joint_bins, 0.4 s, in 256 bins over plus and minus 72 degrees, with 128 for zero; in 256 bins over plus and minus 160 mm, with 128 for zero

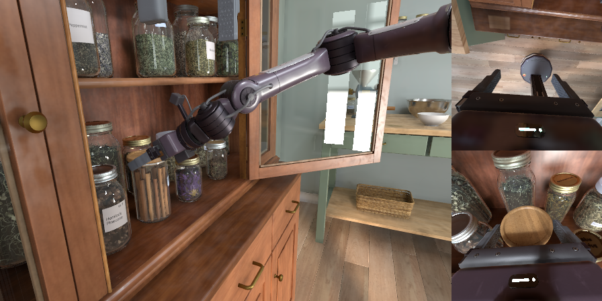R joints 84 24 -106 77 -20 -42 -62, 745 -56 158, 87 8 -48, 9 -100 0, 110. L joints 156 33 -129 108 -81 50 149, 425 190 396, 0 0 -100, 0 -100 0, 110. Torso joints 763. Camera 278 417 342, 46 -85 -26, -88 -47 -2

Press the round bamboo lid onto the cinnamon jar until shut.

130 132 130 137 124 124 130 255 128 128 128 128 128 128 128 255 128
